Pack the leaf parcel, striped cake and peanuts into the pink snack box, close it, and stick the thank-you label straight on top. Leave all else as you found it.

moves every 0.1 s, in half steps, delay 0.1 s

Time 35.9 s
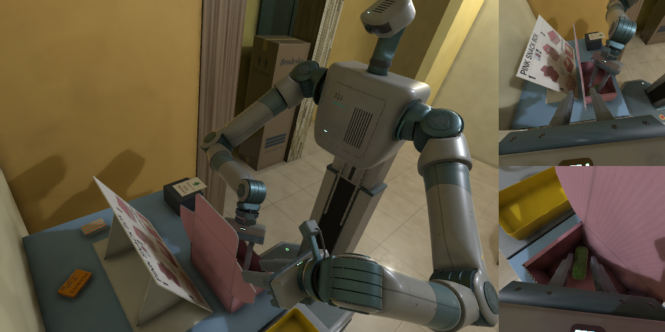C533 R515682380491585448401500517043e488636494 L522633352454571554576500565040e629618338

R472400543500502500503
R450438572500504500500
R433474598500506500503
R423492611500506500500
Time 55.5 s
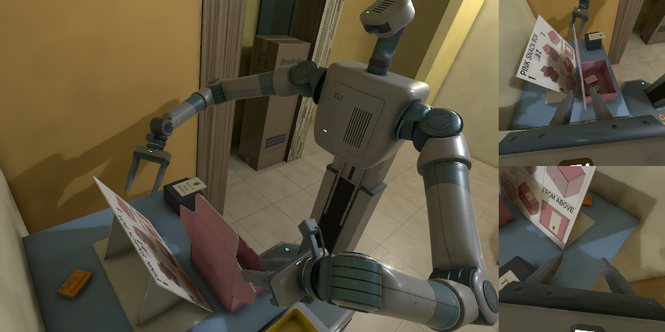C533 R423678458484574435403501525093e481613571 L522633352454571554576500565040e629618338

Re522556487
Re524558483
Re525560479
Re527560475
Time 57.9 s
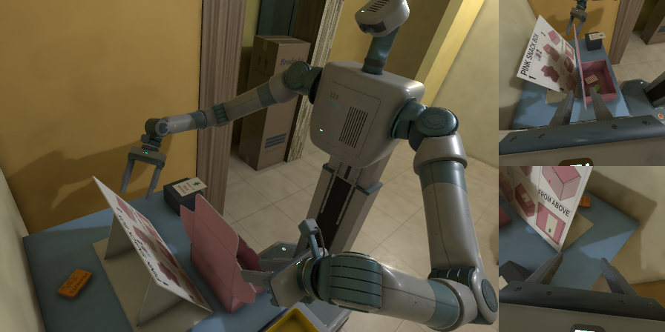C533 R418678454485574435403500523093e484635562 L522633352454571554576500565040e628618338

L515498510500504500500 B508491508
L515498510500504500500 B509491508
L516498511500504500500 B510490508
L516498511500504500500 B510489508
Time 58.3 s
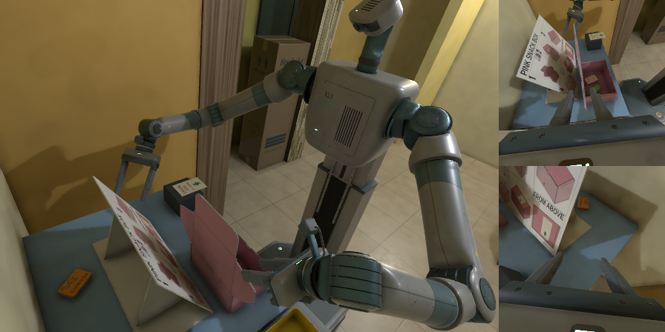C533 R415678451486574434402500522093e479635560 L522633352454571554576500565040e628618339

L518498513500504500500 B511489509
L518498513500504500500 B511489509
L520498512500506500500 B511489510
L520498512 B512488510
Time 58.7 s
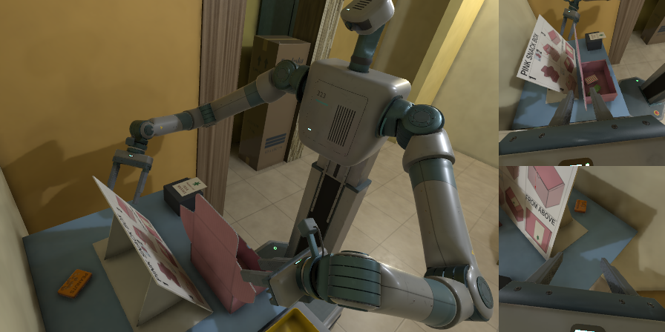C533 R408678445488574434402500519093e469635556 L522633352454571554576500565040e627619340

L520498512500506500500 B512488510
L519500514 B512487510
L519498514500506500500 B512487510
L521498515 B513487510
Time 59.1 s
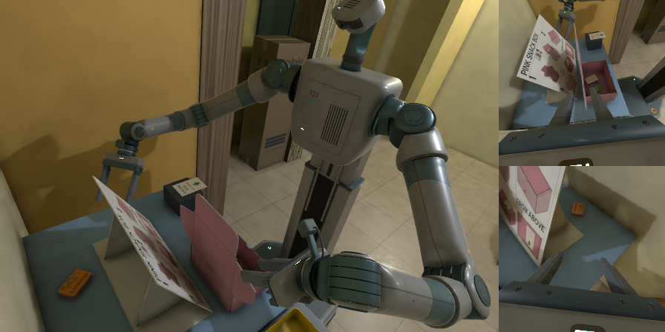C533 R403678440490574434401500516093e459635552 L522633352454571554576500565040e627619341

L520498513500506500500 B512488510
L520500511 B512488510
L521498514502506500500 B512488510
L521496514 B512488510
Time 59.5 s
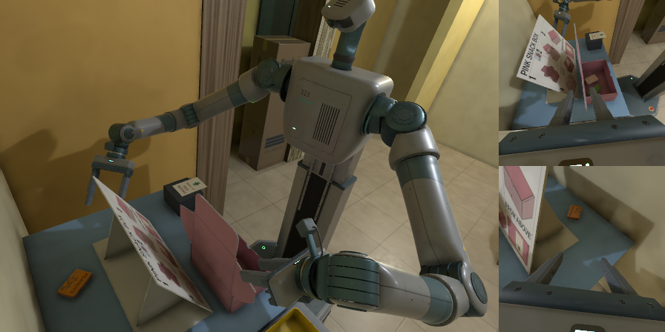C533 R397678434492574433401500513093e450635548 L521633352454571553576500565040e626619342

L519498513500506500500 B511489509
L520498512 B511489509
L518498511500504500500 B511489509
L518498511500504500500 B510489509
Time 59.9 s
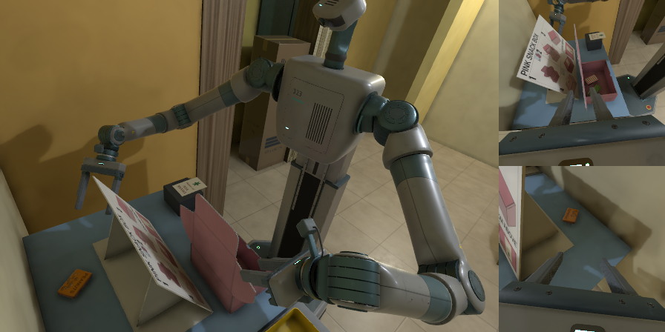C533 R392678428494574433401500510093e442635544 L522633352454571554576500565040e626619343

L515498513500504500500 B509490508
L516498511499504502500 B509491507
L515498511499504502500 B509492507
L514498509500504500500 B508492506
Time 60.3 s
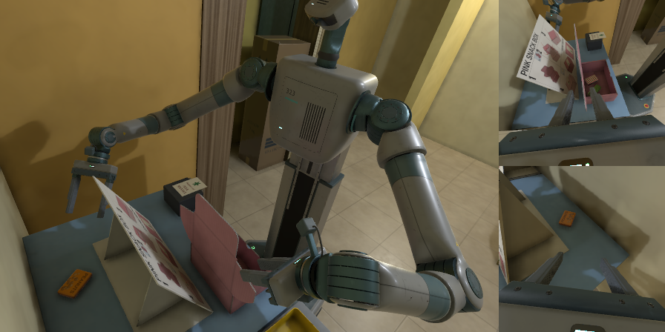C533 R388678424495574433400500508093e437635541 L521633353454571553576500565040e626619344

L512500508 B507493506
L512498508500504500500 B506494505
L512498508 B505495505
L511498506 B504495504
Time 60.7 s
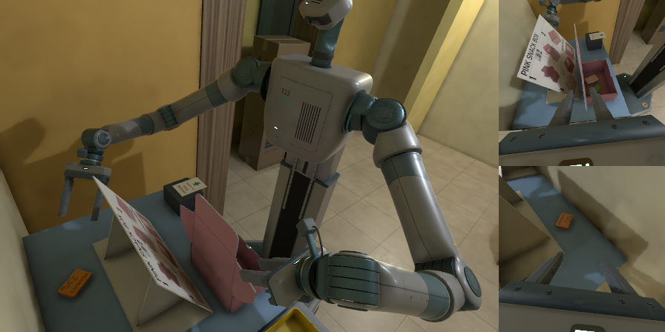C533 R385678420496574433400500506093e432635538 L521633352454571554576500565040e625619345

L509500505e495508503 B504496503
B503497502
L505500504
B501499501
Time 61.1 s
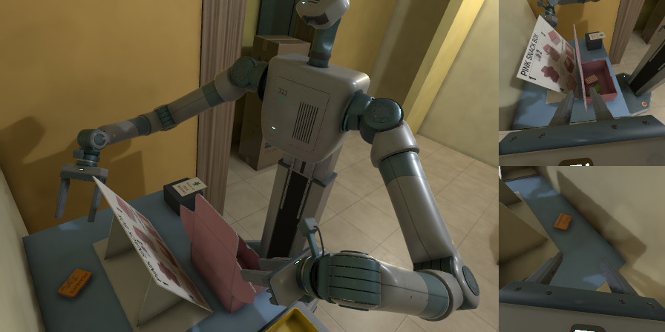C533 R383678418497574433400500505093e429635537 L521633353454571554576500565040e625620346

L506496502500502500500
hold
hold
hold
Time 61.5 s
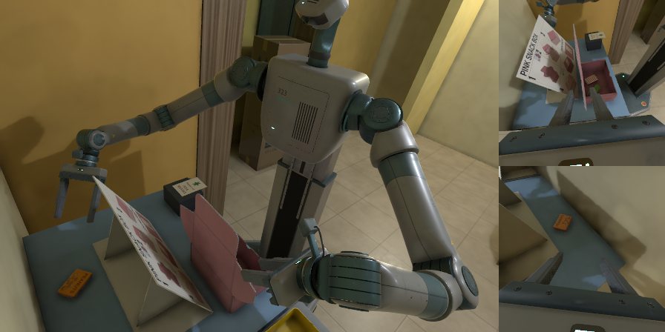C533 R383678418497574433400500505093e429635536 L522633353454571554577500564040e624620345

hold
R510500482496496501500
R517502462492490499500
R529508429488484498500
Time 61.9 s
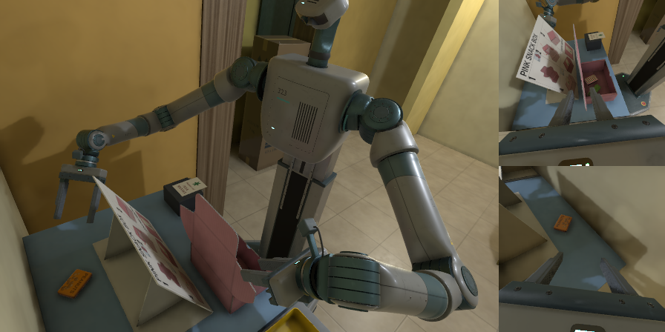C533 R384679415499573431400501503093e429636535 L522633353455571554577500564040e624620345

R537510405484478499500
R544512390481476500500
R548512385479474499500
R547510389477472498500
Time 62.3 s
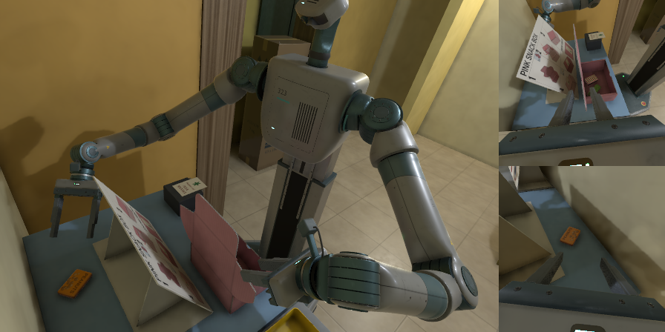C533 R391681397509565425401501489093e430641520 L522633352455571554577500564040e624620345

R544512397479474499500
R538514416485482499500
R530516438
R518512466497498501500
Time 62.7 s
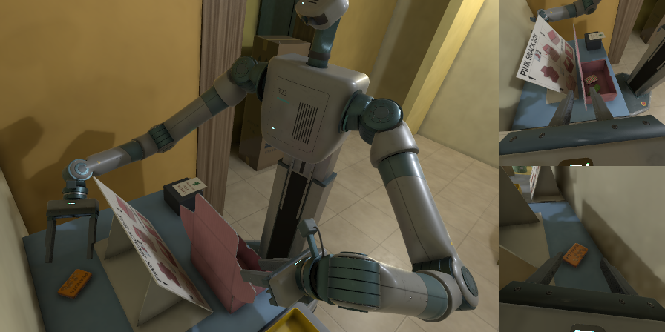C533 R397684381520558421403501476093e433644505 L522633352455571554577500564040e624620345

hold
hold
hold
hold
R506506494
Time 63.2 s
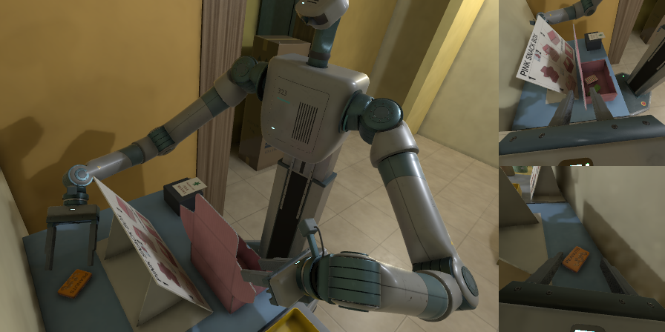C533 R398685379519557421403500476093e434644503 L522633352454571554577500564040e624620345

R512514485
R517522476
R518526472
R519528475e519512464
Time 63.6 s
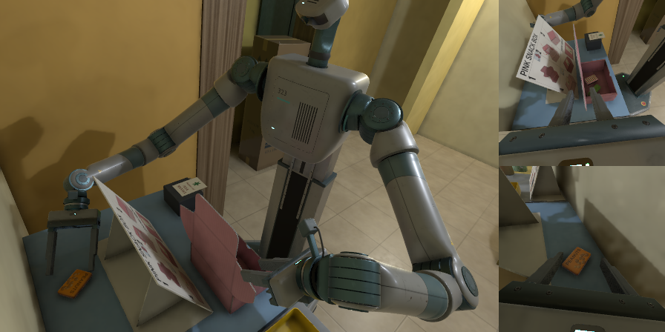C533 R400688376520557420403500476093e435645501 L522633352454571554577500564040e624620345

R518524479
R513514487
hold
R503500499
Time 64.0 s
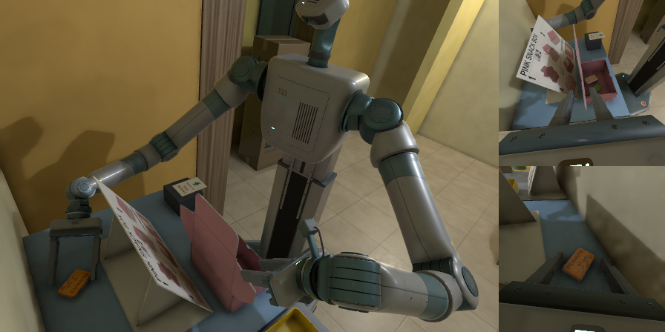C533 R403692373520557421403500476093e437647497 L522633352454571554577500564040e624620345

hold
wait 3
R501496503500500500460
R501496503500500500460
R501498503500500500460
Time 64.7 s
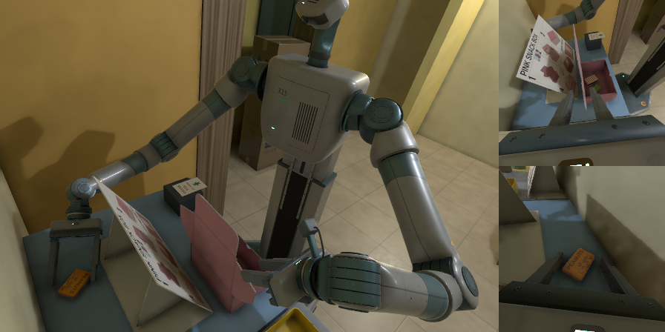C533 R403692372519558421403500476088e438647497 L522633352454571554577500564040e624620345

R501498503500500500460
R501500503500500500490
R501500503500500500490
R501498503500500500490
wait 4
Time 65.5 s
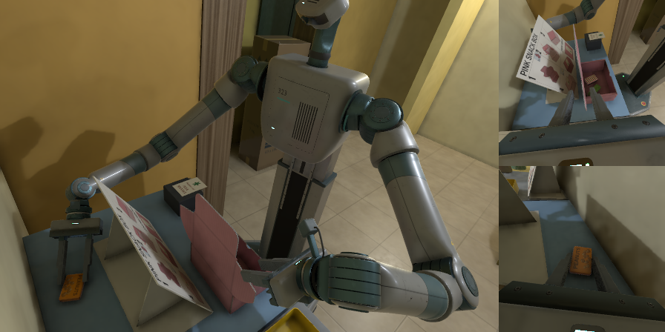C533 R403692373520558421403500476051e437647497 L522633352454571554577500564040e624620345

R497482508
R493464519
R477450547
R463452576
R451460599504508499500
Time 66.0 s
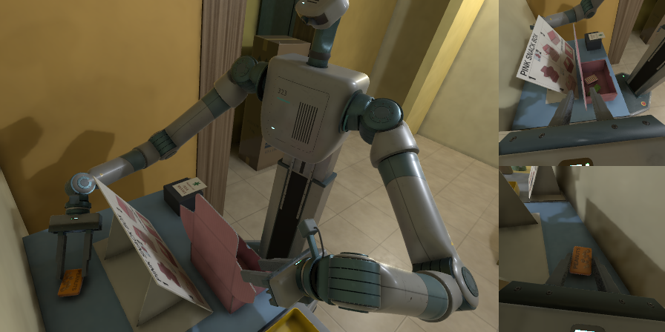C533 R401687375519558421403500476051e436646500 L522633352454571554577500564040e624620345

R450466610513516500500e479482590
R454474615518524502500e481478597
R456478616521528501500e483474598
R458480617521528501500e482466595
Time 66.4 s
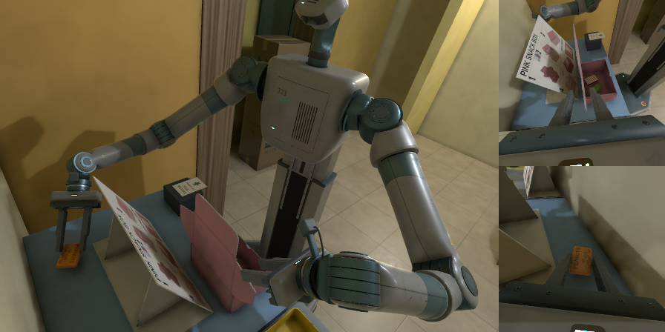C533 R392681396511564424401501487051e431641522 L522633353454571554577500564040e624620345

R456480614521526501500e485464588
R464482598518522502500
R475488574514518503500
R488492542508510501500
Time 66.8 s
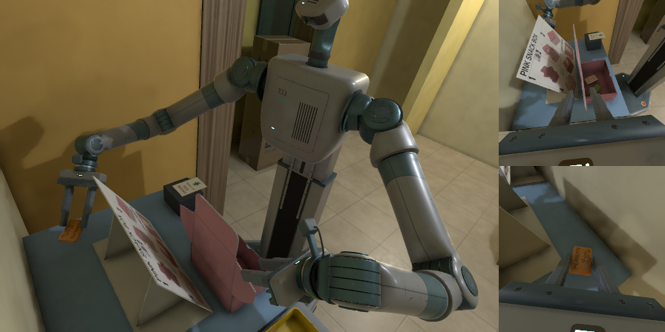C533 R384678415499573431400500502051e429635536 L522633353454571554577500564040e624620345

hold
hold
R502498501
hold
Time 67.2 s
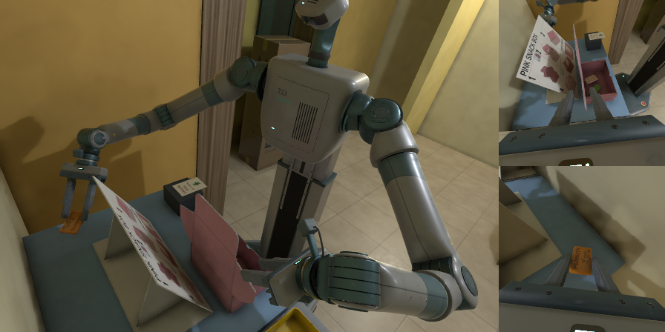C533 R383678419496574433400500505051e428634537 L522633352455571554577500564040e624620345

hold
hold
hold
R504498499
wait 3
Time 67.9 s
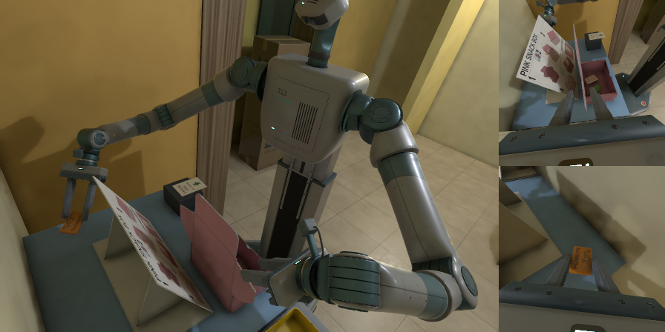C533 R383678418497574433400500505051e428634537 L522633352455571554577500564040e624620345

hold
L502498501
L501498498 B498501499
B497502498
L501498496500498500500 B496502497
L500498494 B495503496
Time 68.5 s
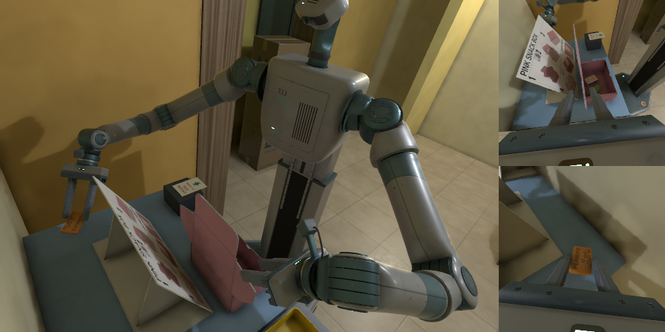C533 R384678419496574433400500506051e430634539 L522633353455571554577500564040e624620345

L497498490 B493504495
L495498490500498500500 B492504494
L498498487500496500500 B492504493
L496498486 B491505493
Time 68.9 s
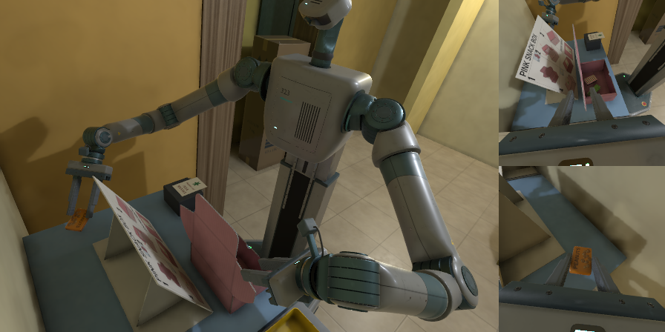C533 R386678423495574433400500507051e433634541 L522633353455571554577500564040e624620346

L495500484500496500500 B490506492
L495500484499496502500 B489506492
L495498482499496502500 B488507491
L493496481500494500500 B487507490
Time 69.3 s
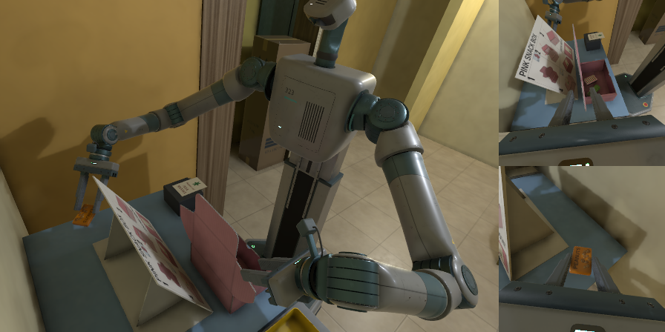C533 R389678429494574433400500509051e438634546 L522633353455571555577500564040e625619346

L492496479500494500500 B486508489
L491498479500494500500 B486508490
L492500477 B486508490
L492500475498494499500 B486508489
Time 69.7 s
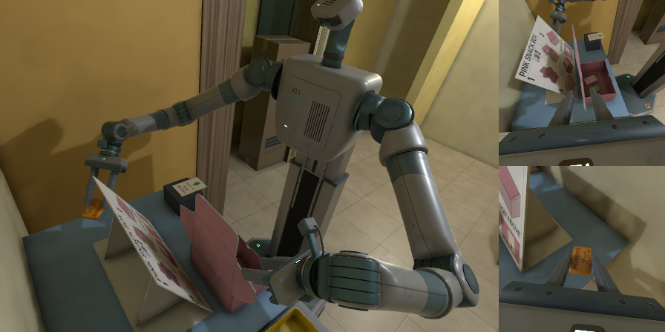C533 R394678438492574433401500513051e448634554 L522633353455571554577500564040e625619347

L492500477498494499500 B485508488
L491498477500494500500 B485508488
L491498477500494500500 B485509489
L491496475500494500500 B485509489
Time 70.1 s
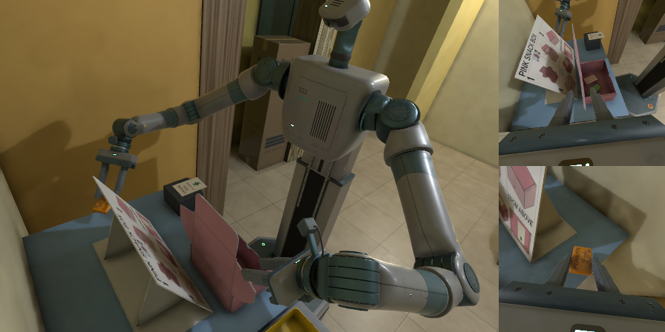C533 R398678447489574434401500516051e457634561 L522633353455571555577500564040e625618347

L492498474500494500500 B485508489
L493498476500494502500 B485508489
L490500478 B486508489
L492498478498494500500 B486508489
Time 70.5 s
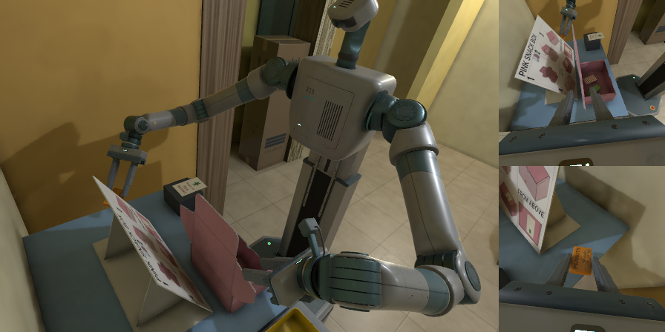C533 R404678455487574434402500519051e466634567 L523633353455571554577500564040e626617348

L492498478 B486508489
L493498481500494500500 B487507490
L495498481 B488507491
L493500481500494500500 B489506492
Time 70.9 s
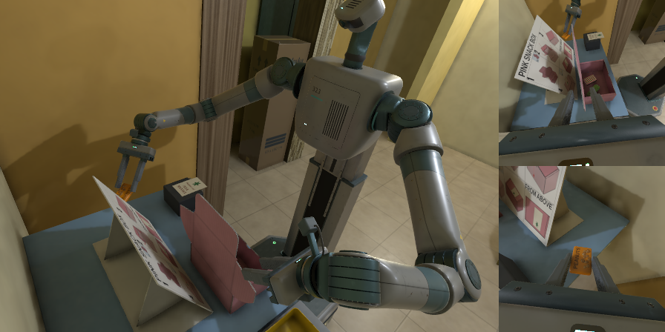C533 R409678463485574435403500522051e474634573 L523633353455571554577500564040e626616348

L493498483 B489506492
L494498485500496500500 B490505492
L496498487 B491505493
L497498490500496502500 B492504494
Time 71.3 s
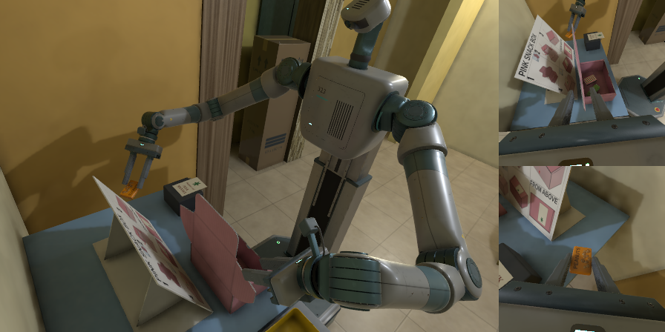C533 R413678468484574435403500524051e479634576 L523633353455571554577500564040e626615348

L497498490 B493504495
L497498492 B495503496
L497498492498498500500 B496503497
B497502497
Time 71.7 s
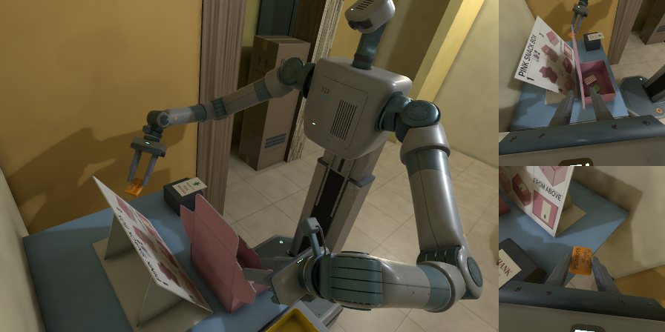C533 R416678472483574435403500526051e484634579 L523633353454570554577500564040e627615349

B498501498
L502498500
hold
hold
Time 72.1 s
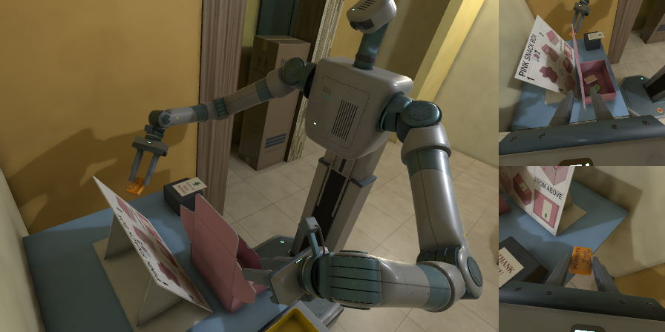C533 R416678473482574435404500526051e485634580 L522633353455571554577500564040e626615349

hold
hold
R521490490500498500500
R543482479
R573470464502494500500
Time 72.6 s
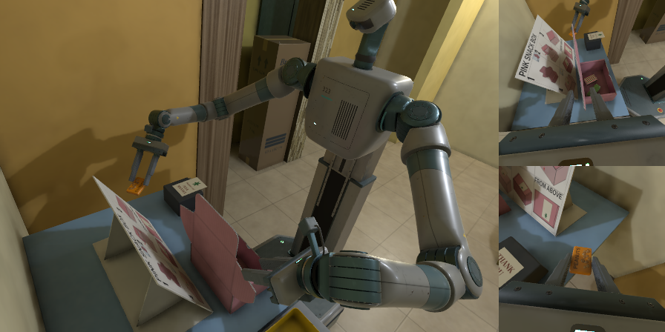C533 R418677472483574435403500526051e486635580 L522633353455571554577500564040e626615349

R594460453502492500500
R607454446504490500500
R614454443502490498500
R614452441502490498500
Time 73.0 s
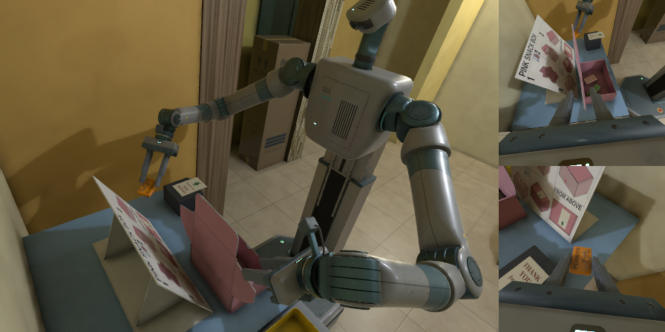C533 R431672465485575436403499523051e486635580 L522633353455571554577500564040e626615349

R614452441502490498500
R614452443502490498500
R614454443502490498500e493524441
R614456443504490498500
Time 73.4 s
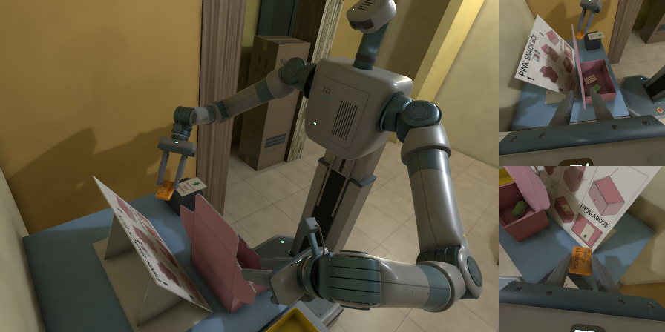C533 R453663453489577437401500517051e485638573 L522633353455571554577500564040e626615349

R612456439504490500500
R609462430504490500500
R604472422502490498500
R597486411502490498500
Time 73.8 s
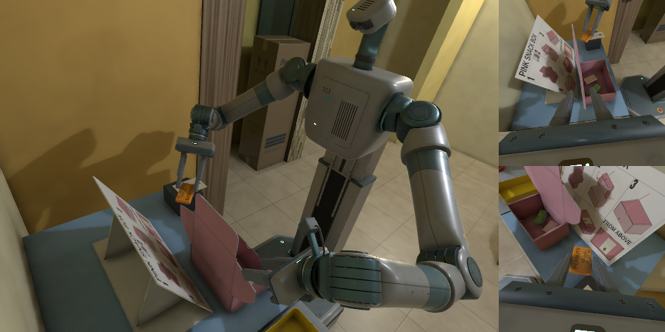C533 R470657444492578438401499512051e483641562 L522633353455571554577500564040e626615349

R590498404502490498500
R581508397502490500500
R573516394502492500500
R569520391502492500500
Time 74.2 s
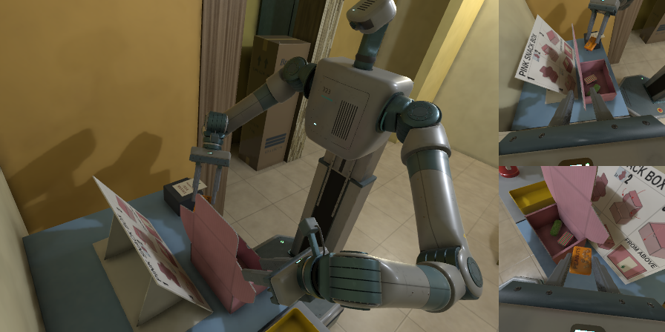C533 R488656425497579439400500505051e485647536 L523633353455571554577500564040e626615349

R567522391504492500500
R568520389502490500500e536510383
R565520395502490500500
R555516410
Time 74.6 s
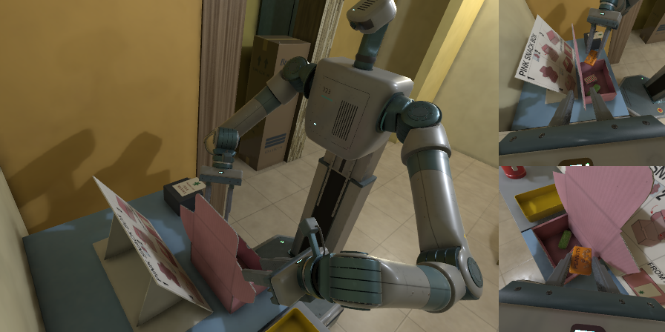C533 R500660405500581441400500500051e491649515 L523633353455571554577500564040e626615349

R542512435500496500500
R525506463
R510502487500498500500
hold
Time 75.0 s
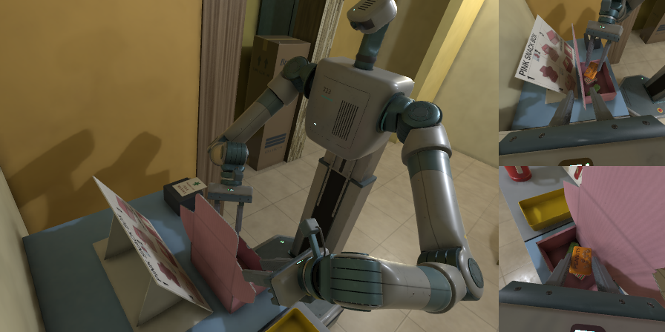C533 R506663393501581441400500497051e494649507 L523633353455571554577500564040e626615349

hold
hold
R502498502
hold
hold
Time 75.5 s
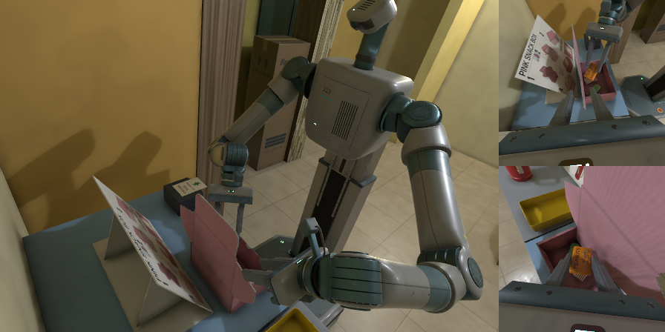C533 R506663393502581441400500497051e494649507 L523633353455571554577500564040e626615349

R500498504
hold
hold
R500514504
R500532504
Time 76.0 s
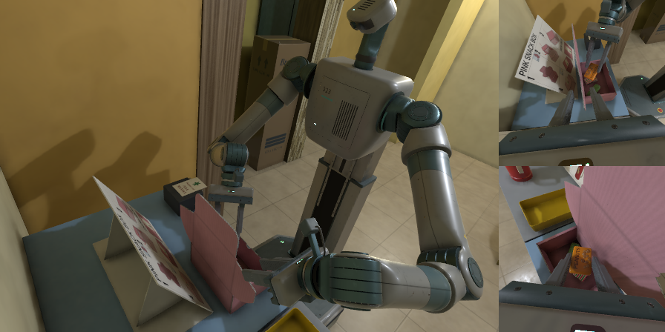C533 R506663393502581441400500497051e494649507 L523633353455571554577500564040e626615349

R500558504
R500572502
R500574502
R500564502
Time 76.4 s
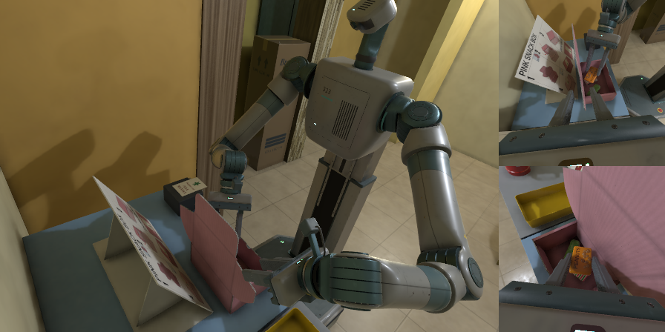C533 R506672393502581442400500497051e496652510 L523633353455571554577500564040e626615349

R500550502
R500538502
R502524504
hold
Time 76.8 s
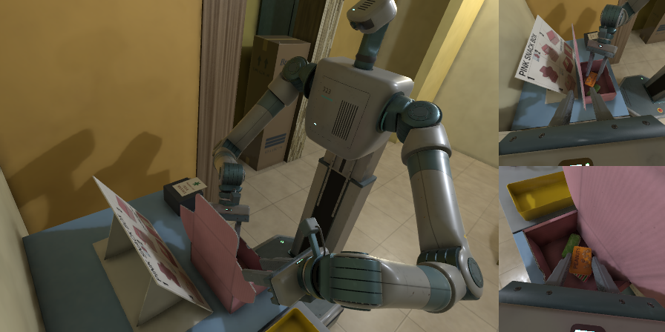C533 R506681393502580441400500496051e499655513 L523633353455571554577500564040e626615349

hold
hold
hold
R500504502502500500510
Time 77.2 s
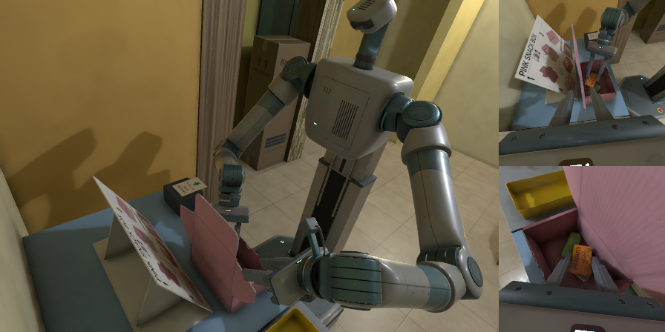C533 R506683393502580440400500497051e499655514 L523633353455571554577500564040e626615349

R500504502502500500509
hold
hold
hold
R502496502502500500500
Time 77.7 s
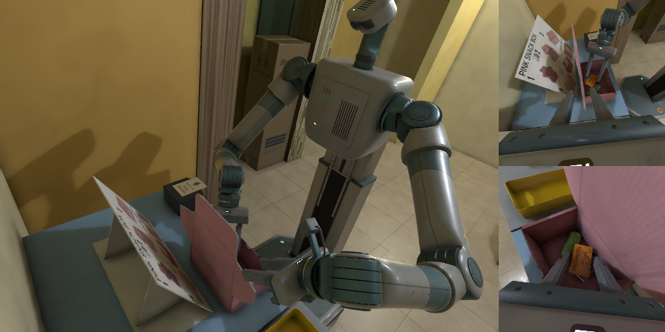C533 R506684393502580441400500497060e499655514 L523633353455571554577500564040e626615349

hold
hold
hold
R500478502
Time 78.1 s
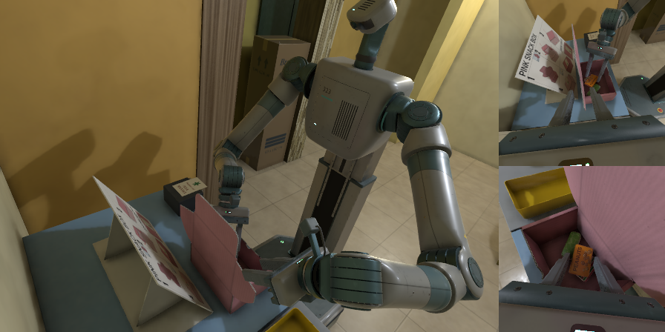C533 R506683393502581441400500497060e499655513 L523633353455571554577501564040e626615349

R500454502
R500420502e485480474
R502398502500500500496
R502380502498496500500
